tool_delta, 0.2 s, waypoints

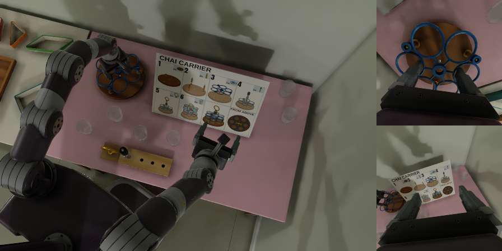R 91 1083 250, 32 64 69, 91 0 -42, 94. L -295 1429 603, 0 100 0, -79 0 -61, 84. Base. Camera 1510, 0 97 25, 100 0 0

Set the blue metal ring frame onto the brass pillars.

R500500500 L500500501500500500490 B500500500
